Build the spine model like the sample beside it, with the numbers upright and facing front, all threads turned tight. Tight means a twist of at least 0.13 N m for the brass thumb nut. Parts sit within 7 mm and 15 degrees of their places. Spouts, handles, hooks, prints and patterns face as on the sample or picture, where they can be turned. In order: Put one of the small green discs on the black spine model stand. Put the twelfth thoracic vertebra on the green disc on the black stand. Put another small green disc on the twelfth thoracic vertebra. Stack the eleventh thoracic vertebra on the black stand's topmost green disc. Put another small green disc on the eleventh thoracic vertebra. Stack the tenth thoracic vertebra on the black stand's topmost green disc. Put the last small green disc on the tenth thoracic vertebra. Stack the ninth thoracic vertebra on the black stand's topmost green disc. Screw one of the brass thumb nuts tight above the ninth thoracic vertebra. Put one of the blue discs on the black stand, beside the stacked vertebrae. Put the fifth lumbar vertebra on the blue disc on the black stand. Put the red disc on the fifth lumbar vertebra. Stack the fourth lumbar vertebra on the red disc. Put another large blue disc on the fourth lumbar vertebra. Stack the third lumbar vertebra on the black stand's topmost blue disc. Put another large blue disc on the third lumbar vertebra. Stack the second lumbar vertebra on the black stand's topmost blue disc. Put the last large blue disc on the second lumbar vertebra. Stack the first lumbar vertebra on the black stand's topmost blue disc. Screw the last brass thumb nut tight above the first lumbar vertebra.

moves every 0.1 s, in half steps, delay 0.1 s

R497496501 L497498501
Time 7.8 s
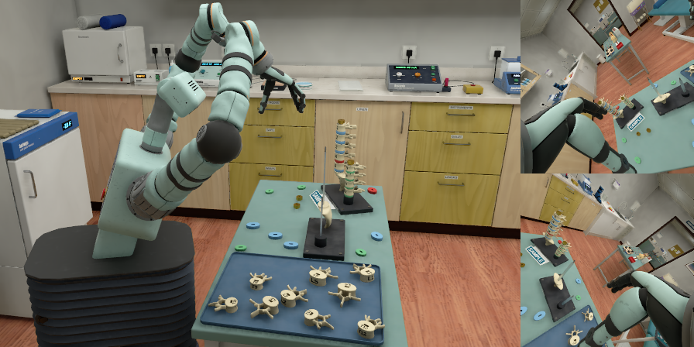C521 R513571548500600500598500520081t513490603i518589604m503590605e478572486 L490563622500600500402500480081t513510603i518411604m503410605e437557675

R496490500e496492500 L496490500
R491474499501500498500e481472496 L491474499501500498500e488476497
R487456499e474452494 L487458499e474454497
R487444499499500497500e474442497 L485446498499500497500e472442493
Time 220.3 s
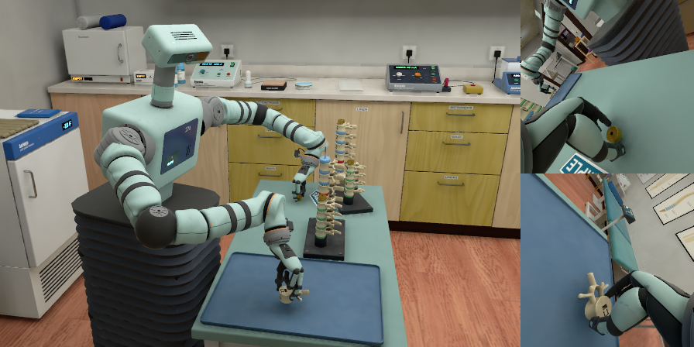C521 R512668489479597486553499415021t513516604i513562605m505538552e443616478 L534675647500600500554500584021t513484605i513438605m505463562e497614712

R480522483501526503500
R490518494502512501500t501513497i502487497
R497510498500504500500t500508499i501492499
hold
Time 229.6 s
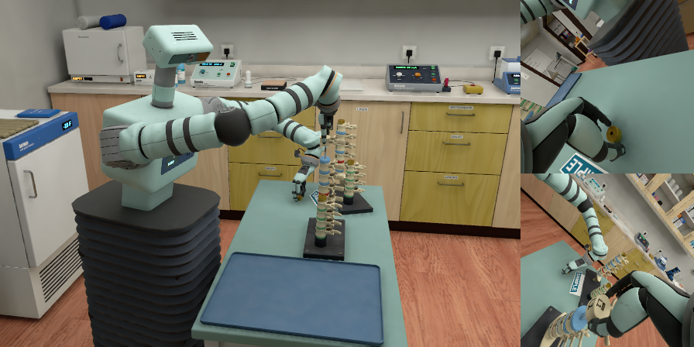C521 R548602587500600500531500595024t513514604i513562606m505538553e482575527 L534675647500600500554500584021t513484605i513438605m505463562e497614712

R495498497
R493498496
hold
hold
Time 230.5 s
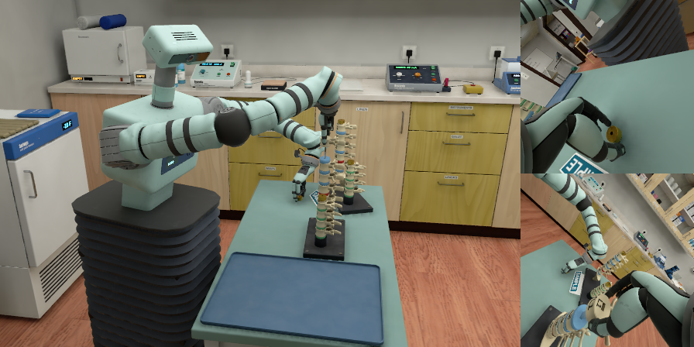C521 R548603587500600500534500594024t513514604i513562606m505538553e482576527 L534675647500600500554500584021t513484605i513438605m505463562e497614712

R497508498500502500500
R497508498
R497508498
R496508500
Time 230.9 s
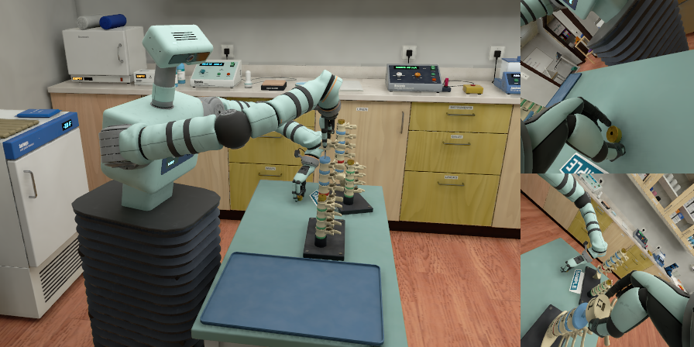C521 R549605587500600500534500594024t513514604i513562606m505538553e483577526 L534675647500600500554500584021t513484605i513438605m505463562e497614712

R496508500
R498508499
R497508498e502502504
R497508498e501502503
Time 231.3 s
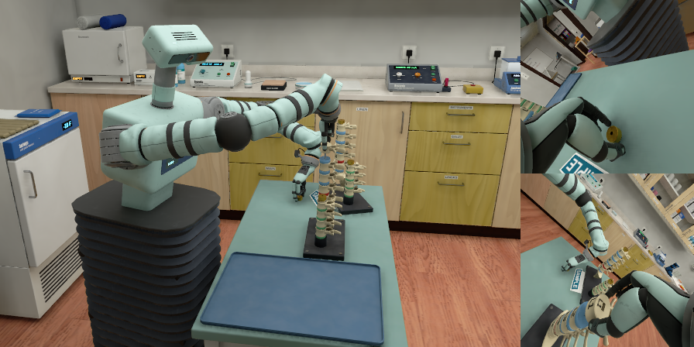C521 R549608587500600500534500594024t513513604i513562606m505538553e483578526 L534675647500600500554500584021t513484605i513438605m505463562e497614712

R497508498t501508499
hold
hold
hold
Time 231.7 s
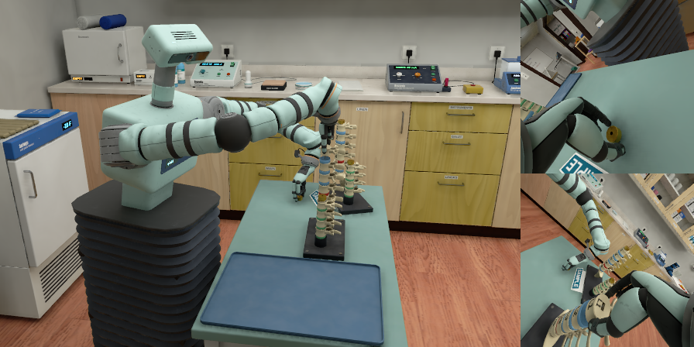C521 R549609587500600500534500594024t513513604i513562606m505538553e483579525 L535675647500600500554500584021t513484605i513438605m505463563e497614712

R496504500
R496512500
R497512498
R497508498
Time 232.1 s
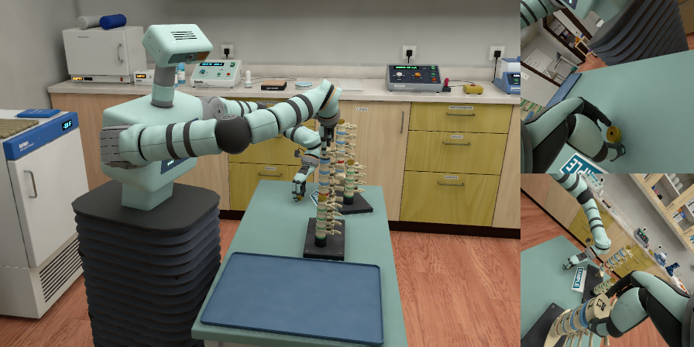C521 R549611587500600500534500594024t513513604i513562606m505538553e483580525 L535675647500600500554500584021t513484605i513438605m505463562e497614712

R496504500
hold
hold
R497496498502500501500t500506499i501494499 L497498501502500501500t500496500i500503500
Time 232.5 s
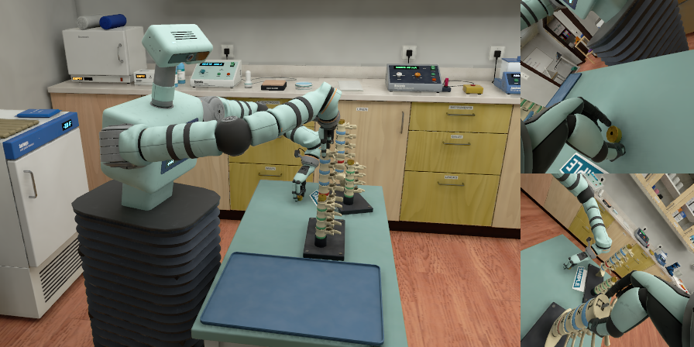C521 R548612587500600500534500594024t513513604i513562606m505538553e483581525 L534675647500600500554500584021t513484605i513438605m505463562e497614712

R497496498501500503500t500502500i500498500 Lt500493500i500505500
Rt500499500i500501500 L497496498502500501500i500505500
Rt500499500i500501500 Lt500494500i500505500
Rt500498500i500502500 L498496499t500498499i500502499
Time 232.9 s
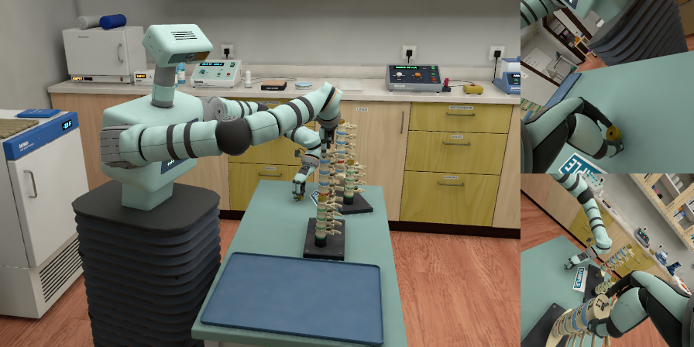C521 R548612587498600500534500594026t513512605i513563606m505538553e483581525 L534675647499600501554500584012t513478605i513442606m505464562e497614712

R497494498t500498500i500502500 L498494499t500492498i500508498m500500499
R492484498t500496500i500506500m500500501 L499480495498496499500t501486496i502514496m500500497
R483472493501502498500t500497500m500499505 L500460488499490497500t501483495i502517495
R460468481500506500500t500499500i500504500m500500505 L502438469499472497500m500500497
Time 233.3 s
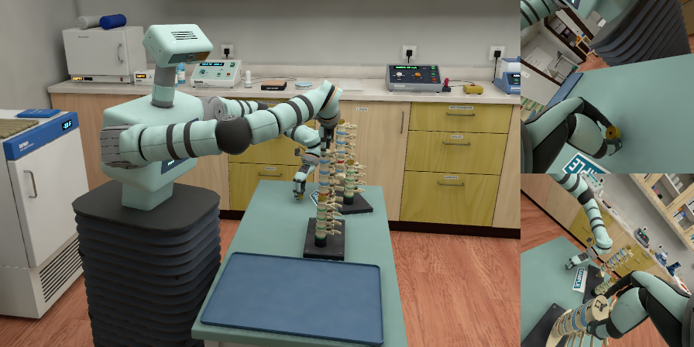C521 R547609586499600500535500594031t513509605i513568606m505537554e482579523 L535671646500600500551500586009t513476604i513445605m505463560e497612712

R437474468501508503500t500501500m500500505 L506420450500454500500t501483495i502516495m500500497
R418488455503514506500m500500505e457486408 L508414438500446500500t502483494
R406500443506522510500e444488398 L510416432498442499500m500500497
R411502434508532514500m500500503e435484405 L510414432498442499500
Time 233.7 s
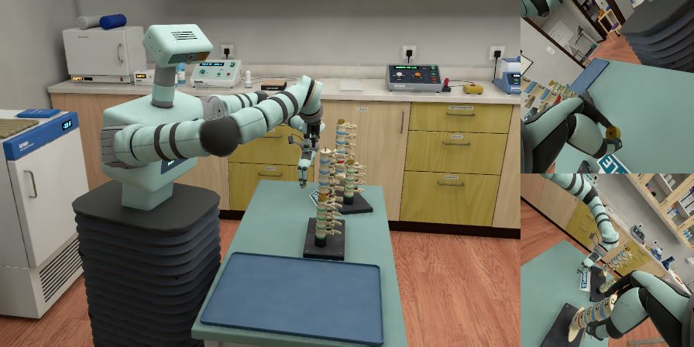C521 R531607577495600503546500589031t513510605i513569606m505537560e473575503 L537654633500600501514499599008t513475604i513445605m505463557e499601713

R417498431511540518500m500500502 L508408435498444499500
R421498433512542516500 L508402438497448501500t501485495m500500498
R426498436512542516500 L507398440497454501500
R436500447511534513500 L507398440500456500500
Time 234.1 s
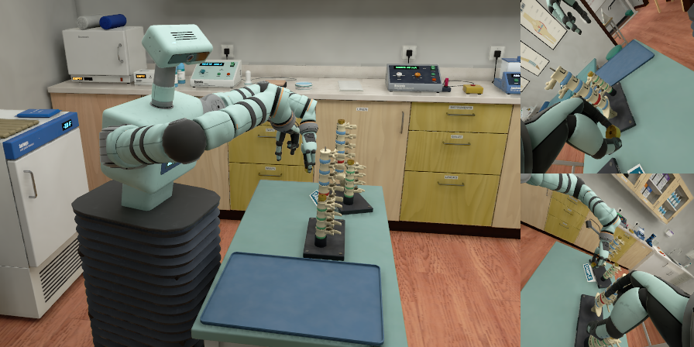C521 R514607563487598514571499570031t513510605i513569606m505537562e455571485 L540633619500600501474499597008t513475604i513445605m505463555e505592708

R447502460508524509500 L510398439500458500500t501484495m500499498
R463502472506516506500 L513400434498458499500
R477500484502510504500 L514406427498456499500
R488498493 L516416421498452499500
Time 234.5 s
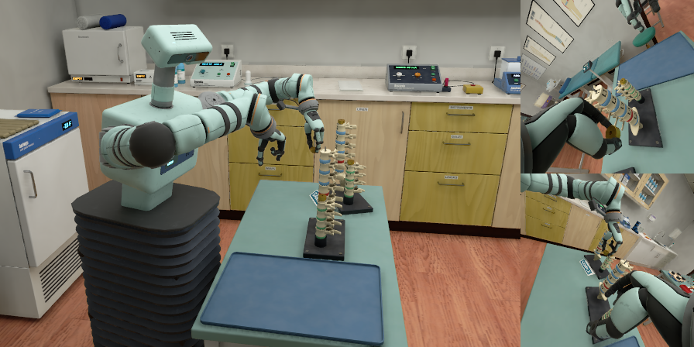C521 R505608556485597520580500560031t513510605i513569606m505537562e444571479 L543612604500600501444499583009t513475604i513445605m505462553e518587693

L516430421498452499500
L513452429498458499500
L511474442498466499500
L507494465498478499500
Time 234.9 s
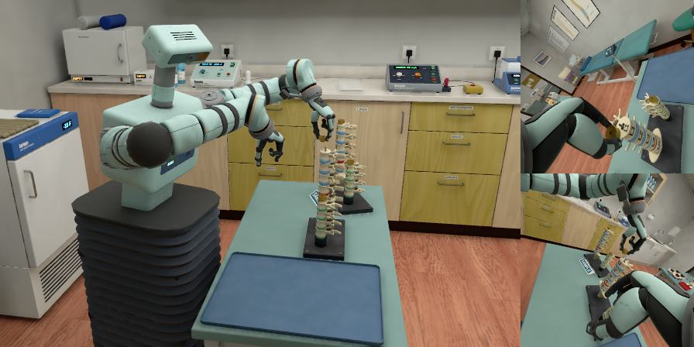C521 R505608556485597520580500560031t513510605i513569606m505537562e444570478 L547602588500600501421499561009t513475604i513445605m505462553e527580674

L503508483498488499500
L500508496
hold
hold
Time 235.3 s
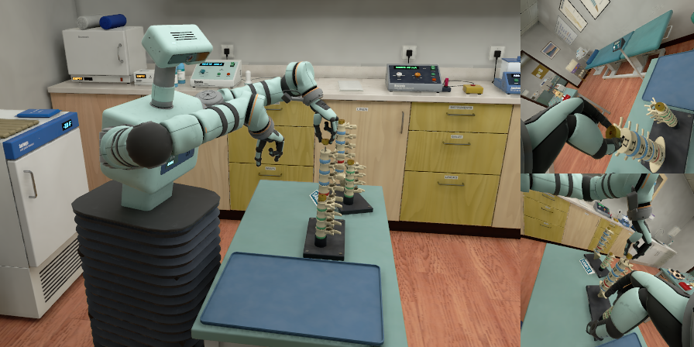C521 R505608556485597520580500560031t513510605i513569606m505537562e444570478 L547603586500600500418500557009t513475604i513445605m505462553e528580671

hold
hold
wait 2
R498498503 L498498503
hold
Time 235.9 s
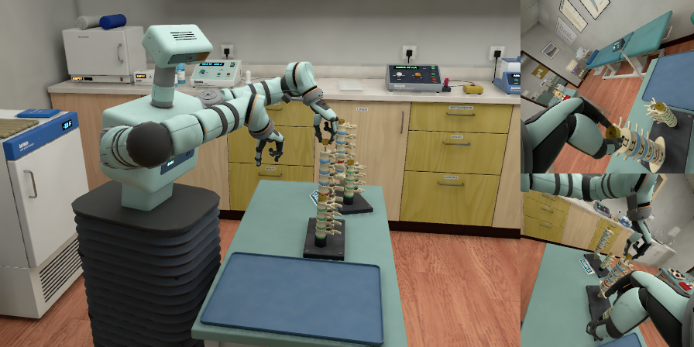C521 R505608556485597520580500560031t513510605i513569606m505537562e444570478 L547603586500600500418500557009t513475604i513445605m505462553e527580672

R499496502
hold
hold
L497498501
L497502501501500498500
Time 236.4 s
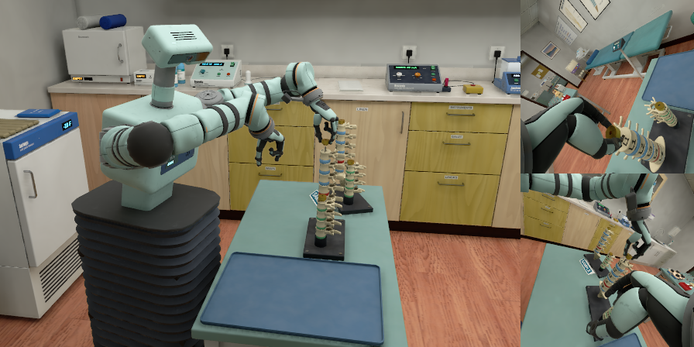C521 R505608556485597520580500560031t513510605i513569606m505537562e444570479 L547604586500600500418500557009t513475604i513445605m505462553e527580672

L499506502
L499506502
L497506501
L497506501
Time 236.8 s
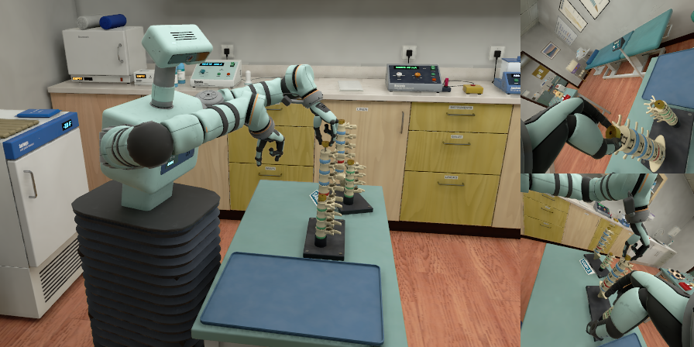C521 R505608556485597520580500560031t513510605i513569606m505537562e444570479 L548606587501600501418500557009t513475604i513445605m505462553e528581672

L497506501
L497506501
L497504501
hold
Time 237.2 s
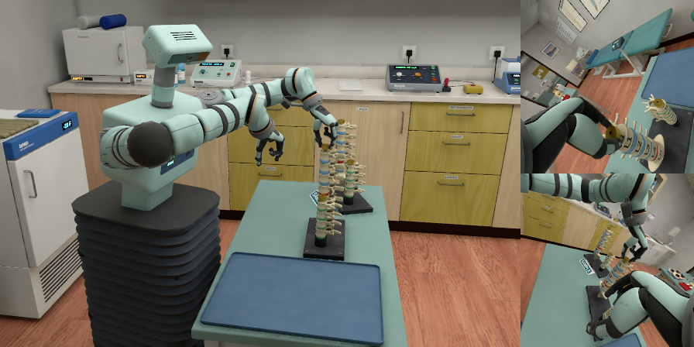C521 R505608556485597520580500560031t513510605i513569606m505537562e444570479 L548608587501600501418500557009t513475604i513445605m505462553e528582672

hold
L498498499500534500500t501485496
L497498501502568501500
L499498502500578500500e501550510
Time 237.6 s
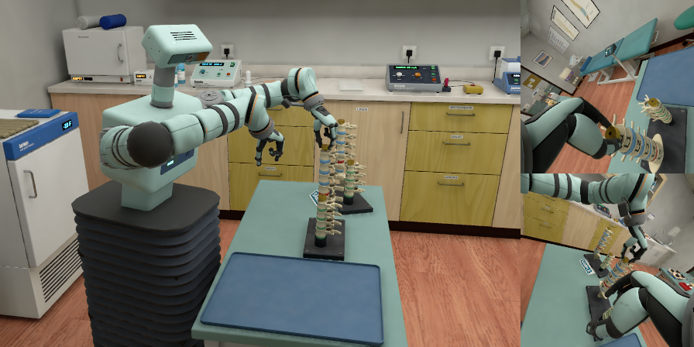C521 R505608556485597520580500560031t513510605i513569606m505537562e444570479 L548608587501600501435499576009t512475604i513445605m505462553e527586675

L497498501500578500500t501486495i502515495
L497498501500580500500t501487496i502513496
L497498501500580500500t501488496i502512496
L497498501500580500500t501488497
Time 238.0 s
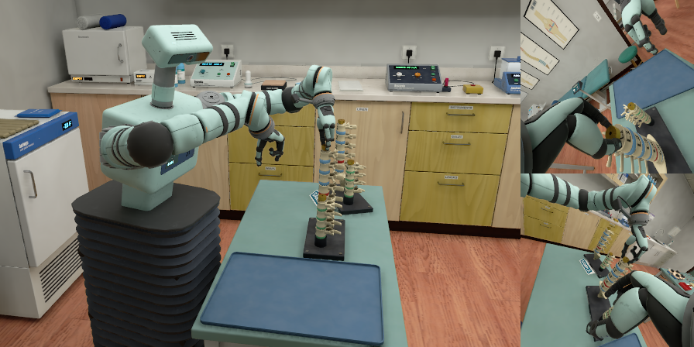C521 R505608556485597520580500560031t513510605i513569606m505537562e444570479 L548608587501600500490500600009t512476604i513445605m505462553e528594673

L498498499500574500500t501487496
L498498499499546497500t501485495i503515495
Lt501483495i503515495
hold
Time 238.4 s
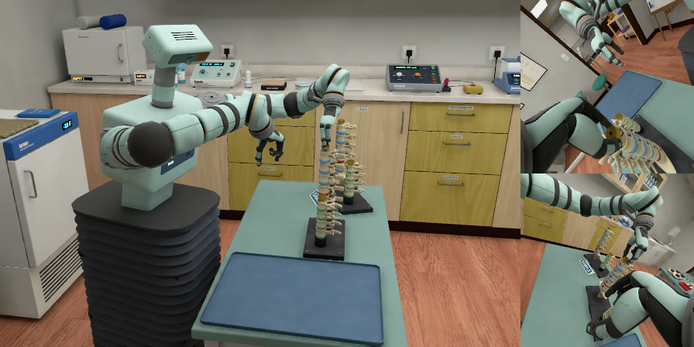C521 R505608556485597520580500560031t513510605i513569606m505537562e444570479 L548608587501600499526500597009t513476604i513445605m505462553e530596668

Li502516495
L497498501t501487496i501512496
L499498506t500496499i500504499
L497496512t500501500i500499500
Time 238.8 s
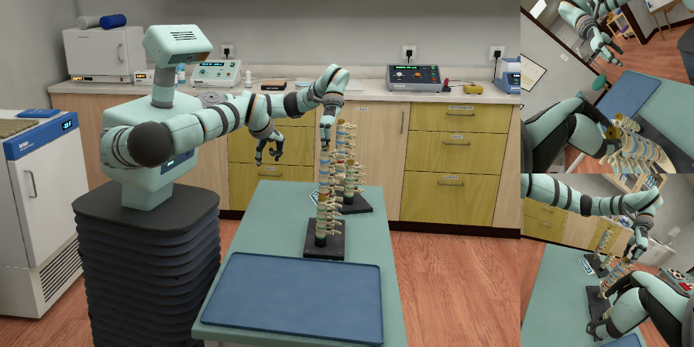C521 R505608556485597520580500560031t513510605i513569606m505537562e444570479 L548608587501600500526500597009t512475604i513444605m505462553e530596669

L489496519i501500500
L479498527t501504500i501500499
L488498537502500501500i501501499
L504498537t500504500i500500499
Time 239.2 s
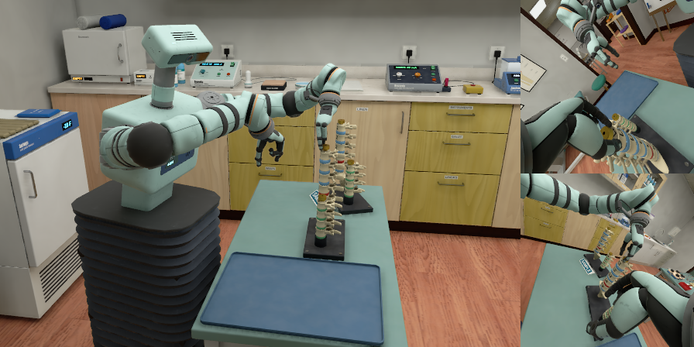C521 R505608556485597520580500560031t513510605i513569606m505537562e444570479 L545608592501600500526500597014t512478604i514441605m505462553e528596674

L520496525t500503500
L530496513499500502500i500499500
L532498493
L525500477i499497501
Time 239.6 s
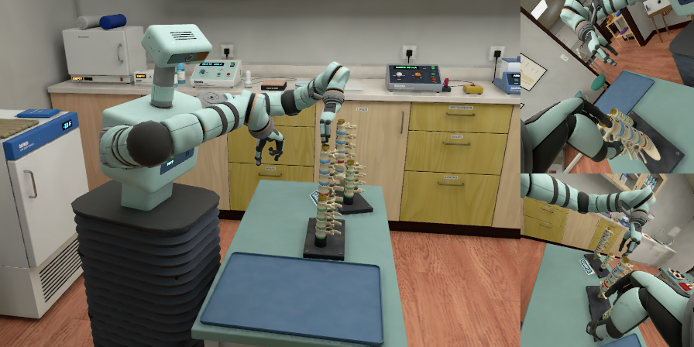C521 R505608557485597520580500560031t513510605i513569606m505537562e444570479 L551607595500600499526501597015t512481604i515444604m505462553e528596674

L510500467
L492498463i499492502e509508464
L473498471i499489502
L459498483i500489502
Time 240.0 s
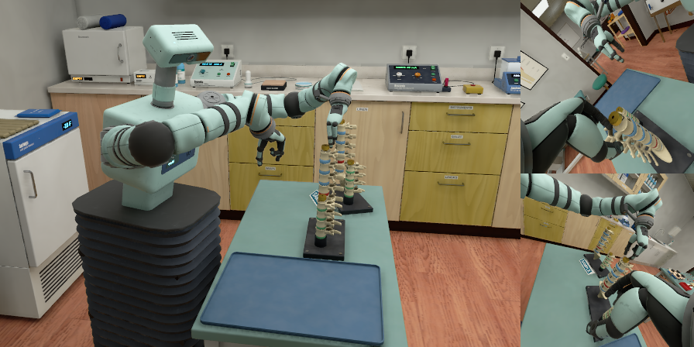C521 R506608556485597520580500560031t513510605i513569606m505537562e444570479 L552608589500600499526501597017t512481604i512440605m505462553e530596668

L458496505
L468496523i501499500
L488498532t500502500i500503499m500501504
L505498531i500504499m500501506
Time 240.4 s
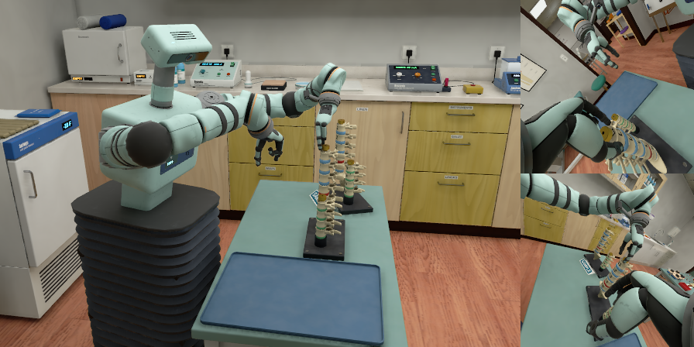C521 R505607556485597520580500560031t513510605i513569606m505537562e444570479 L545608592500600500526500597019t512481604i513436605m505463553e528597674

L521498524m500502506
L530498513m500500505
L534498494i498502500
L528500479
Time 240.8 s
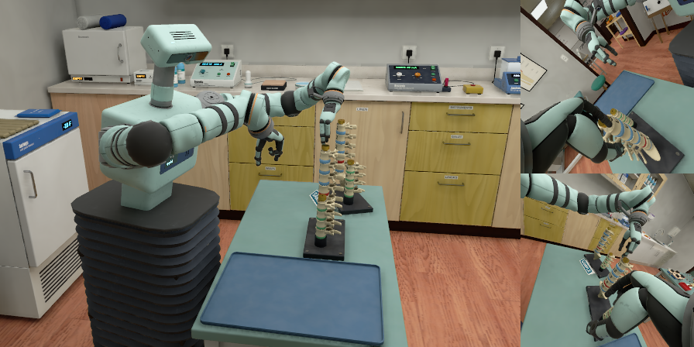C521 R505607557485597520580500560031t513510605i513569606m505537562e444570479 L551607595500600499526501597016t512482604i514444604m505464560e528596674

L516500481i498496501
Li498494501
Li498494501
Li499494501
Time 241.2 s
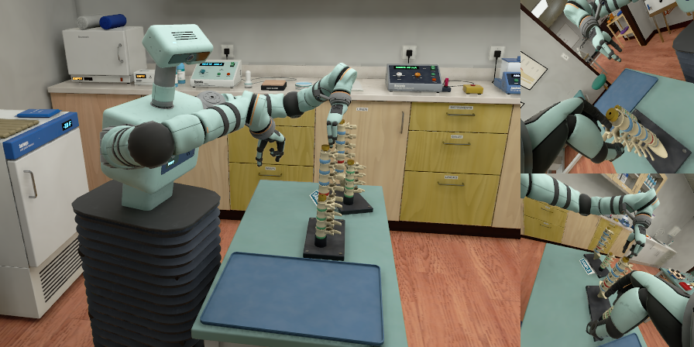C521 R506608556485597520580500560031t513510605i513569606m505537562e444570479 L553608593500600500526500597017t512483604i512442605m505463561e529596671

hold
Li500495500
L493496492i500495500
L491496488
